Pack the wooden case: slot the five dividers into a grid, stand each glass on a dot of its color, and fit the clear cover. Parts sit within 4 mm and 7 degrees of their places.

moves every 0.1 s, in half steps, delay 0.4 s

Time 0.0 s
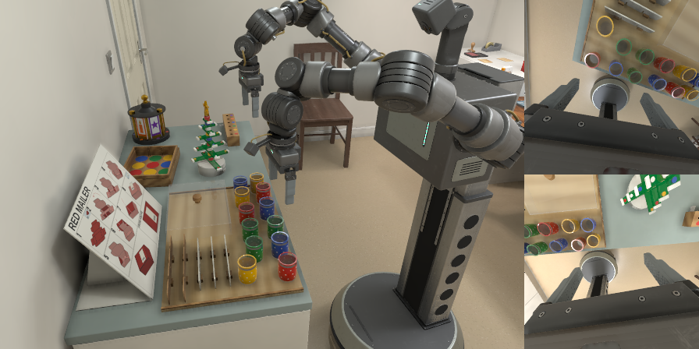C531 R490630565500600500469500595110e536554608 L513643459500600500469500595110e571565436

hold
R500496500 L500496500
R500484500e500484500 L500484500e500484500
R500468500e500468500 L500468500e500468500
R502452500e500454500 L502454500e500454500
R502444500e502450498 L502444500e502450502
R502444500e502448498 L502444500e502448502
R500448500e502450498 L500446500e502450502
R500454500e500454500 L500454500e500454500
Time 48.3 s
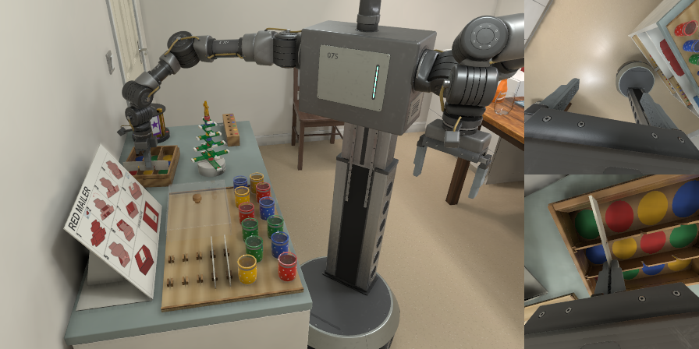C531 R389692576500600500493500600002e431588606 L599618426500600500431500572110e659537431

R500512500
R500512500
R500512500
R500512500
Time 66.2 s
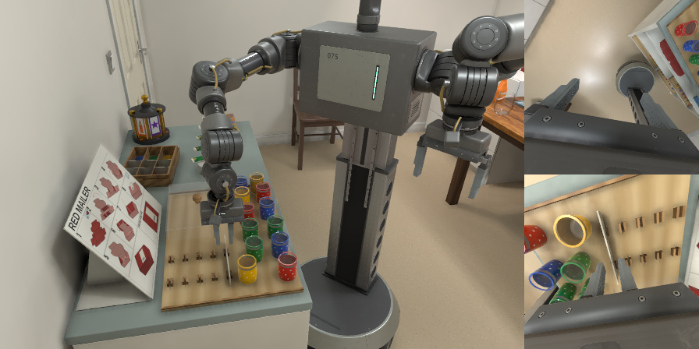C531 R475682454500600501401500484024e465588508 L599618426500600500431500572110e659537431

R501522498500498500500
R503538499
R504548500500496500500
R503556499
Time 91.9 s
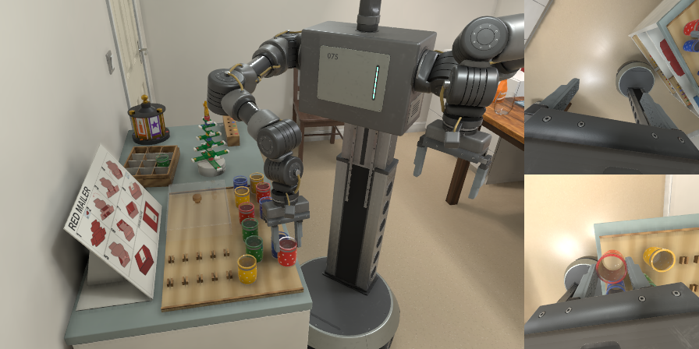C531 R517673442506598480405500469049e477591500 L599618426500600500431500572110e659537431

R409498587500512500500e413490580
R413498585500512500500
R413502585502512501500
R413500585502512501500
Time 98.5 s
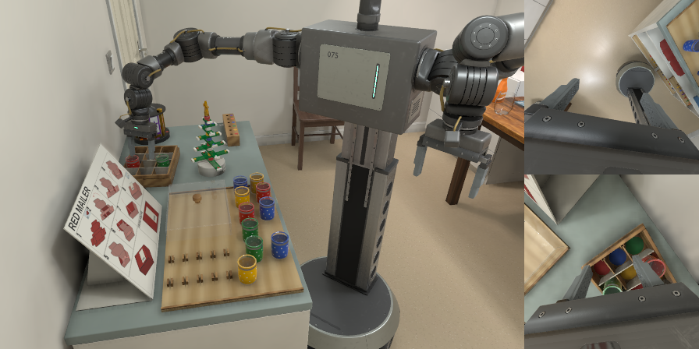C531 R391675562494598483405499532073e434586616 L599618426500600500431500572110e659536431

R587502411504494497500e482496429
R584500409503492499500
R584498409504492497500
R582500408504494497500
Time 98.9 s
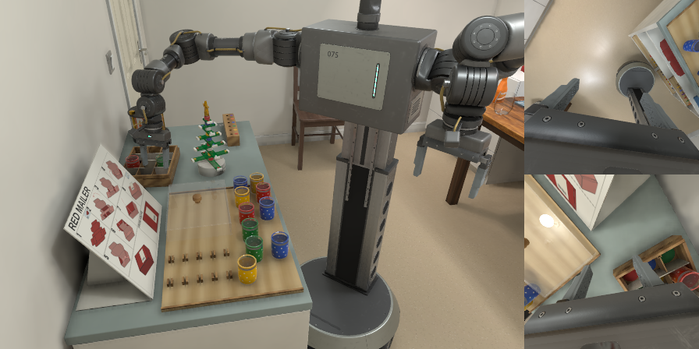C531 R408675545495599486404500528073e432586609 L599618426500600500431500572110e659536431

R580500407504494497500
R579500406503494499500
R579500406503492499500e507498387
R578500403503492499500
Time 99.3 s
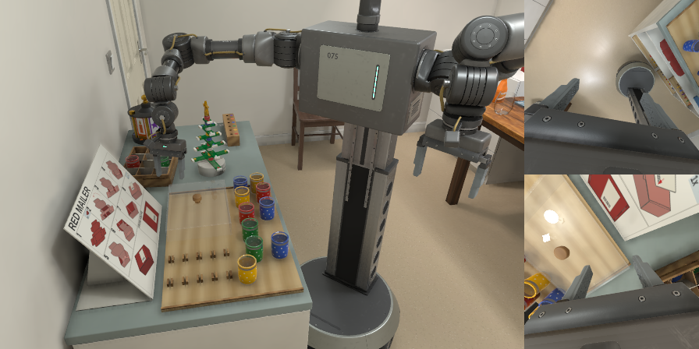C531 R424675527497599488403500523073e428586594 L599618426500600500431500572110e659536431

R575498404504494497500
R575498404505494498500e531488376
R574500402504494500500e541480374
R571498400503494499500
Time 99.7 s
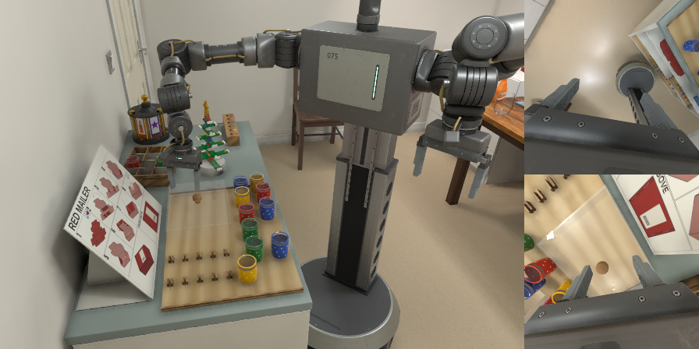C531 R440675508498599490402500519073e428587573 L599618426500600500431500572110e659536431

R570500401503494499500
R572500402503494499500
R572500402504492500500e574490390
R571498400e584480393
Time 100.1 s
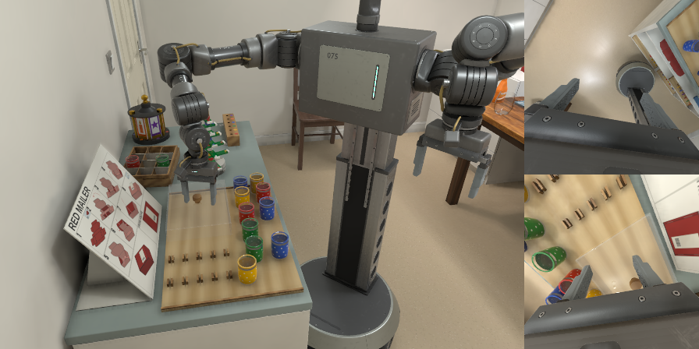C531 R455675488499600493401500515073e434584549 L599618426500600500431500572110e659536431

R569498399503494499500e590484399
R571498400503494499500
R569502403504492500500
R564508407
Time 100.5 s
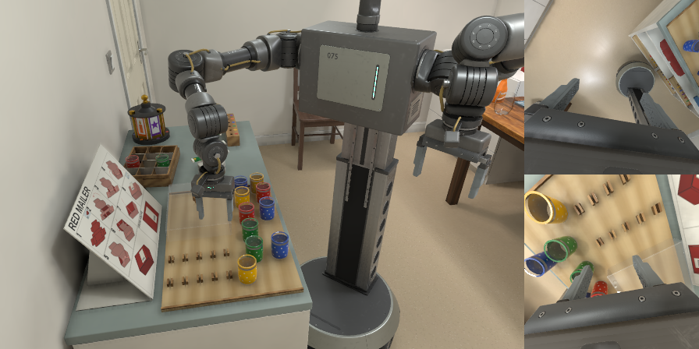C531 R469675469500600496401500510073e446585527 L598618426500600500431500572110e659536431

R558518415502494501500
R541526442
R521526470
R502520492
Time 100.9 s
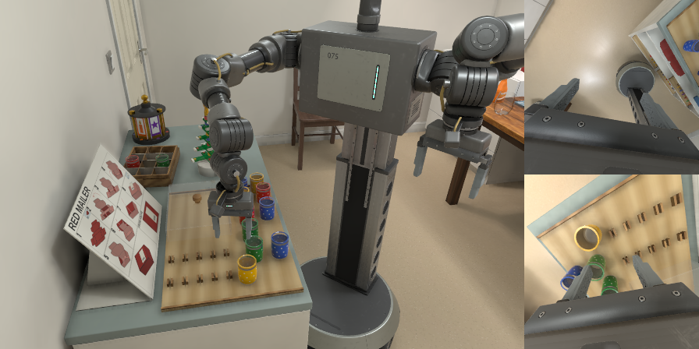C531 R483675449500600499400500506073e466583507 L599618426500600500431500572110e659536431

hold
R497502501
R500500500500500500500
hold
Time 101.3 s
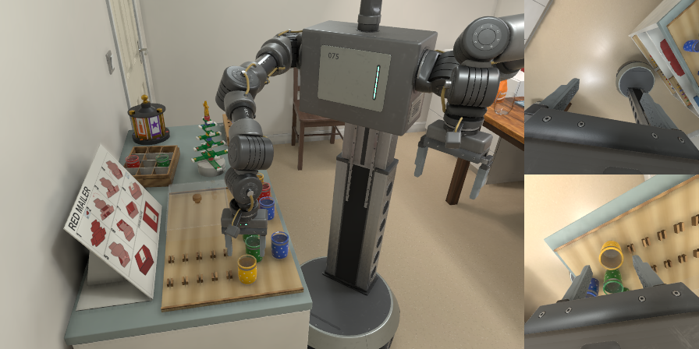C531 R490680439500600500400500504073e485589496 L599618426500600500431500572110e659536431

hold
R501508503
R500518504
R500536504
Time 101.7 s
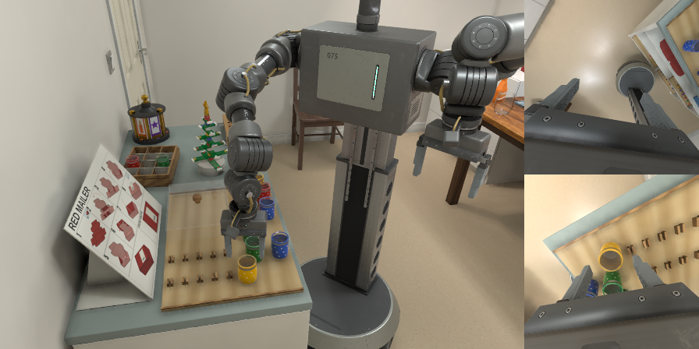C531 R490680439500600500400500504073e485589496 L599618426500600500431500572110e659536431

R502544501500500500490
R502542501
R501530498500500500470
R500518500
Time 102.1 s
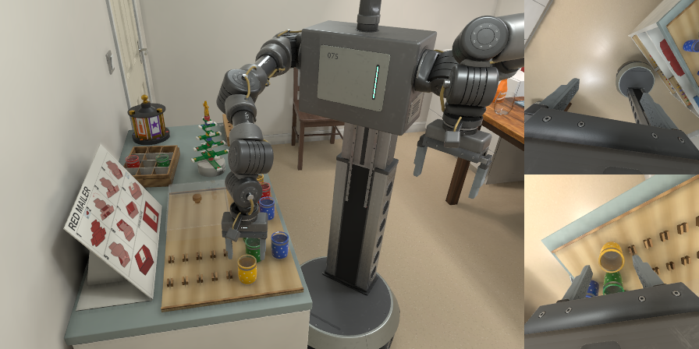C531 R490683439500600500400500504073e486591496 L599618426500600500431500572110e659536431

hold
hold
hold
hold
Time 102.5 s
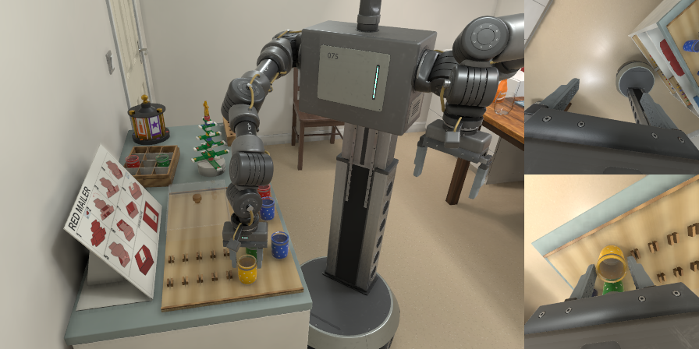C531 R491690439500600500400500504050e488596496 L599618426500600500431500572110e659536431

R499490502
R499474502
R497448501
R500428500e480442503
R502412501
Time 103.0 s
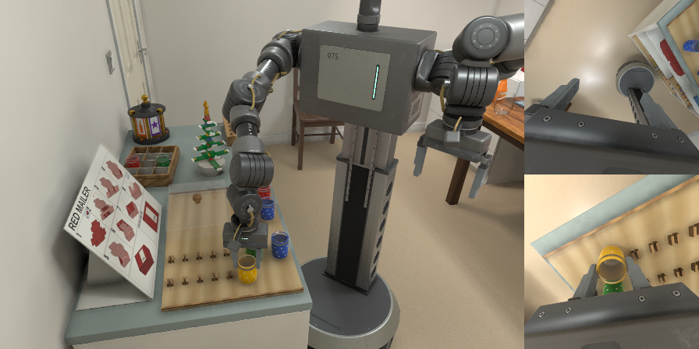C531 R491690439500600500400500504049e489597496 L599618426500600500431500572110e659536431

R502408501
R502426501
R500450500e501456503
R499476502e504470502
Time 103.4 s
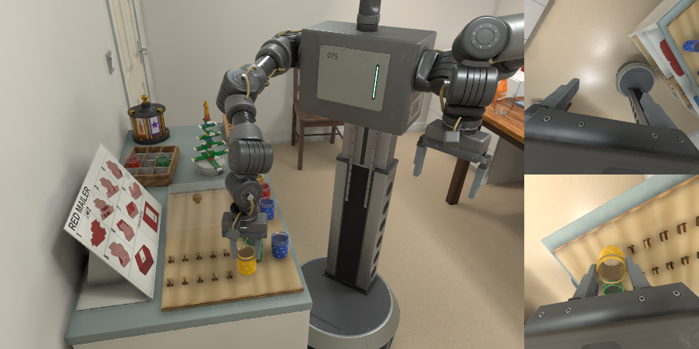C531 R490680439500600500400500504049e485591496 L598618426500600500431500572110e659536431

hold
hold
hold
hold
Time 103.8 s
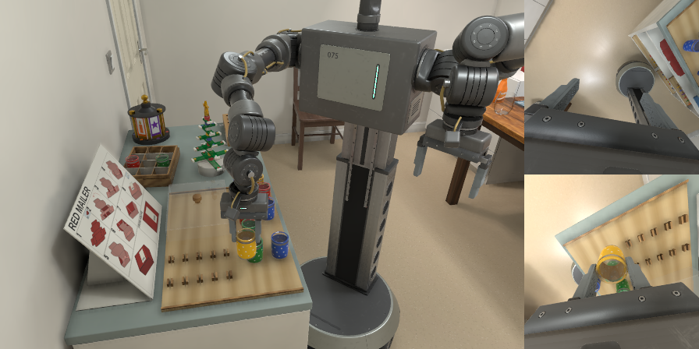C531 R490667439500600500400500504049e483580497 L599618426500600500431500572110e659536431

B500500495
B500500481
B500500462
R495500502 L495498502 B500500448
R491500505 B500500445
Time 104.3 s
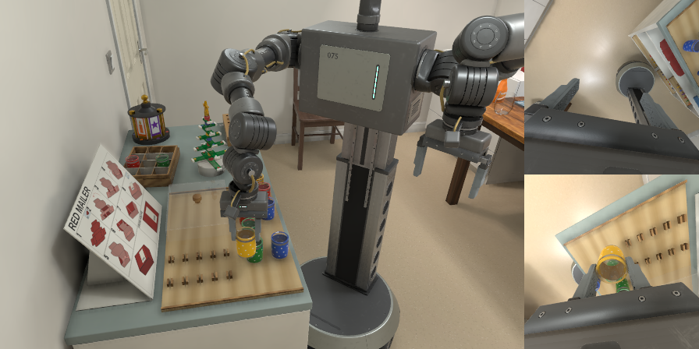C531 R490666439500600500400500504049e483578497 L599618426500600500431500572110e659536431

L492498503 B500500455
B500500472
R508498496
R511498493 L511502497
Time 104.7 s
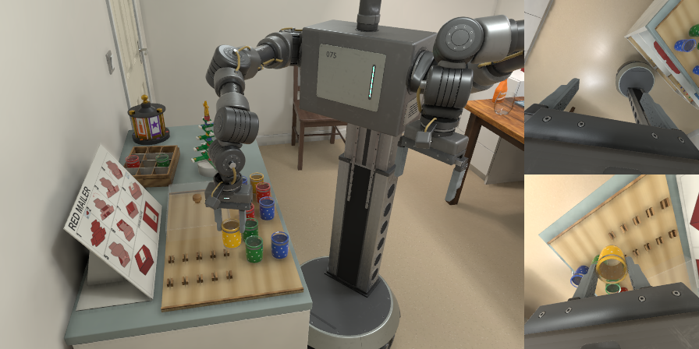C531 R478666450500600500401500515049e478578507 L584618425500600500439500579110e647536425

R508498494 L509502497
hold
hold
hold
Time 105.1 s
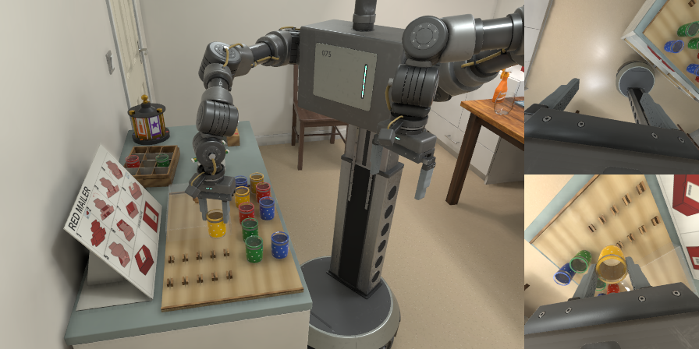C531 R470666458500600500402501522049e473578517 L574618426500600500445500583110e634536420

hold
hold
hold
hold
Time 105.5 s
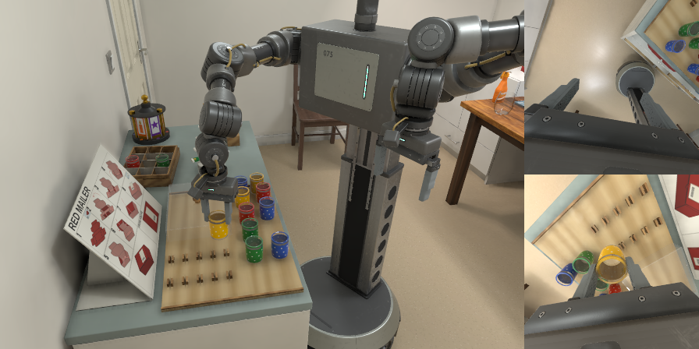C531 R471666458500600500402500521049e474578516 L575618426500600500445500583110e635536420

hold
R491498514500498500500
R483498530500494500500
R468496557500486500500
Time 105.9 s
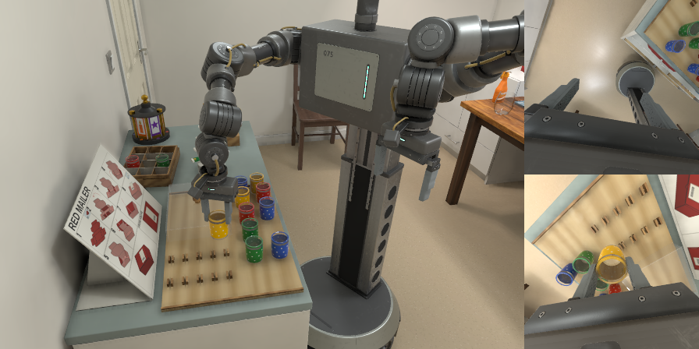C531 R471666457500600500402500521049e474578516 L575618426500600500445500583110e635536420

R454496580500480500500
R443494601500476500500
R440492609501476498500e418474595
R440492609501476498500e428474596
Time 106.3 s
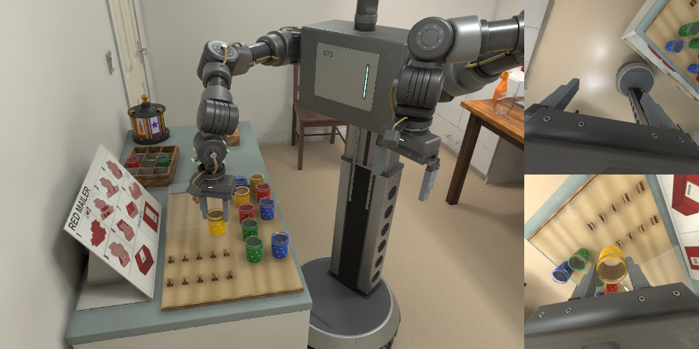C531 R469666461500600500402500519049e471577518 L575618426500600500445500583110e635536420

R440494609501474498500e435478599
R440494609500474500500e440484604
R438494608500474500500e449486603
R438494608500476500500e457486604
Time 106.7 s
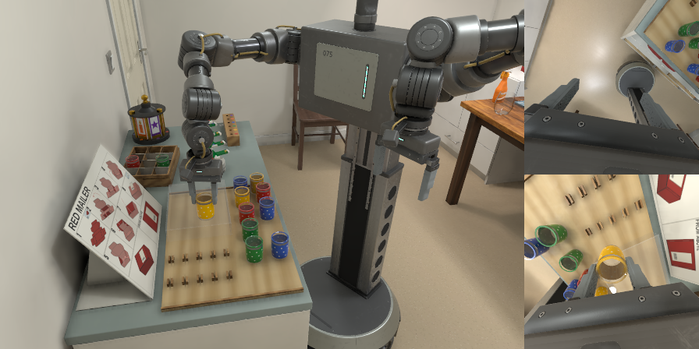C531 R458665481500600500400500503049e454573535 L575618426500600500445500583110e635536420

R440496609502476501500e466482600
R444494610502474501500
R446494611502474501500
R448496611500476500500
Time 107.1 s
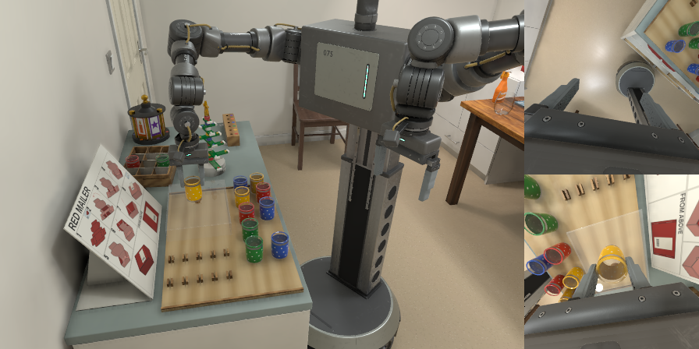C531 R446664502500600499401500485049e442569555 L575618426500600500445500583110e635536420

R448496611500476500500
R449496614500474500500e495492604
R451498614500474500500e500498601
R454498613500474500500e504512609
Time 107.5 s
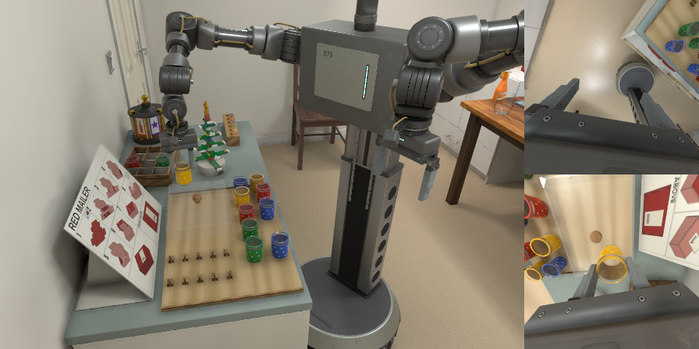C531 R435663524500600500405500468049e436567576 L575618426500600500445500583110e635536420

R455498616502474501500e508522608
R455498616502474501500e514518602
R457498614502476501500e519510593
R459498617500476500500e524508590
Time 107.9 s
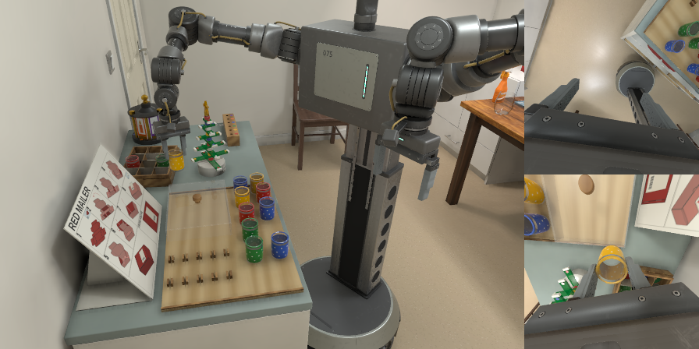C531 R424663546500600499412500452049e434566597 L575618426500600500445500583110e635536420

R460498613500474500500e526512585
R459500617500474500500
R459500617502474501500
R459500615502474501500
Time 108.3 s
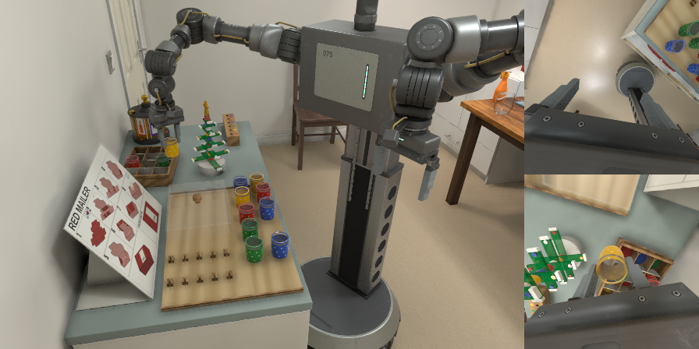C531 R416663569500600500422500437049e437570618 L575618426500600500445500583110e635536420

R460502613502474501500
R463516604500478500500
R468530590500480500500
R480538561502486501500
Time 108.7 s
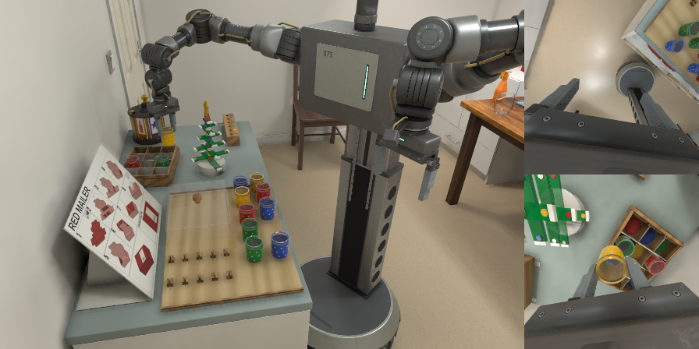C531 R407663592500600500434500425049e443573635 L575618426500600500445500583110e635536420

R489534528e500520506
R498520506
R500506500
hold
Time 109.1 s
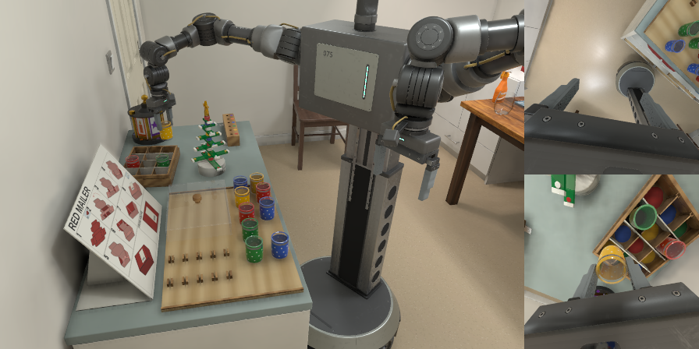C531 R400667612501600499446500416049e447577644 L575618426500600500445500583110e635536420

hold
hold
R500510500
R499522497
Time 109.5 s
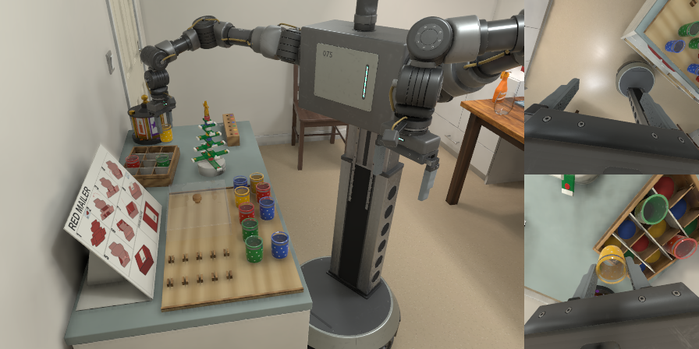C531 R400670614501600500448501415049e447580644 L575618426500600500445500583110e635536420

R499536497
R499546497497498501500
R501554498e494524492
R501554498e492524491
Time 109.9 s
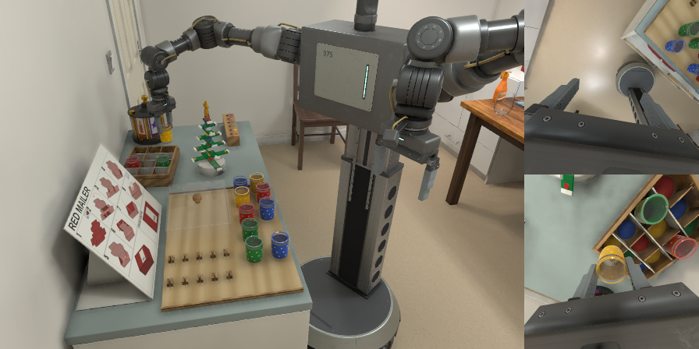C531 R400672614500600500448501415049e447580644 L575618426500600500445500583110e635536420

R500548500e491522489
R500542500
R500532500
R500524500500500500510
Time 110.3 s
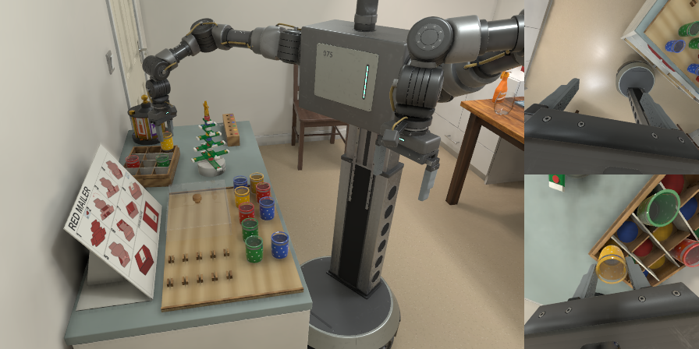C531 R399681613500600499448500414049e446583642 L575618426500600500445500583110e635536420

R500512500500500500509
hold
hold
hold
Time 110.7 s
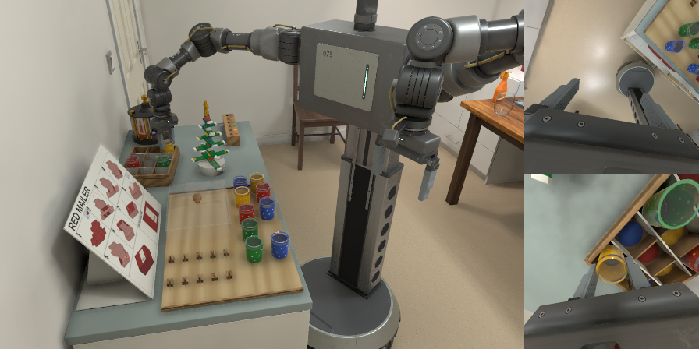C531 R399689613500600499448500414049e445586640 L575618426500600500445500583110e635536420

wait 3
R500486500
R501468496
R501440484
R505424466500500500514
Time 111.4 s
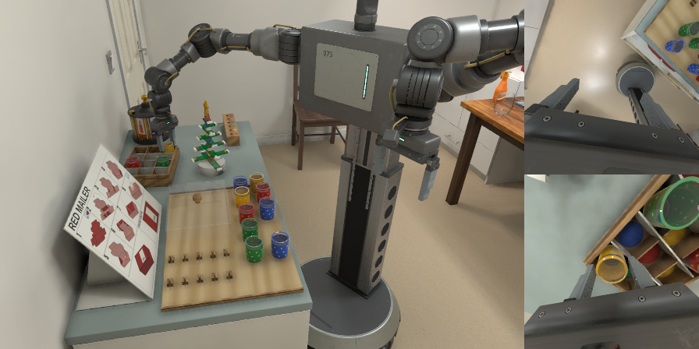C531 R399690613500600499448500414058e444587639 L575618426500600500445500583110e635536420

R508436431
R512462401
R513484378
R513496374
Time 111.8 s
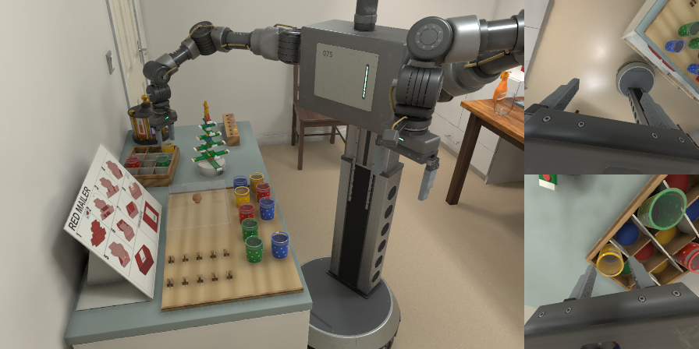C531 R399682611500600499448499414058e445585641 L575618426500600500445500583110e635536420

R514500376500502500500e467490415 Le500500500
R518500377
R528498379
R541500385
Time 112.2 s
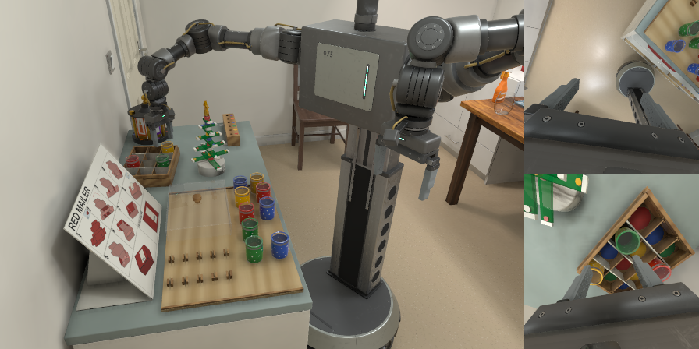C531 R402675592500600499448499414072e442582634 L575618426500600500445500583110e635536420

R557500393
R571498401
R586498413e494496443
R596498422500500500500
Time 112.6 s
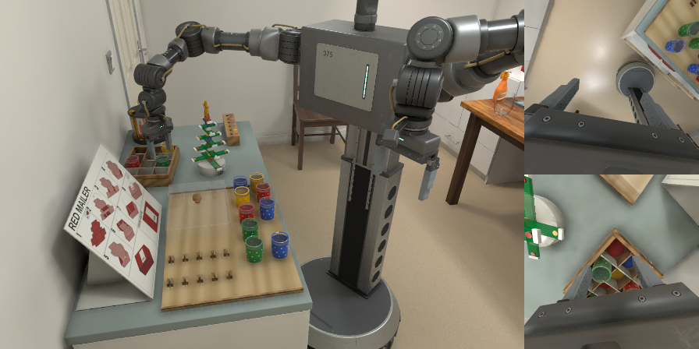C531 R406675568500600500447500415072e436581617 L575618426500600500445500583110e635536420

R603500431
R610502438
R610500444
R610500448e501500433
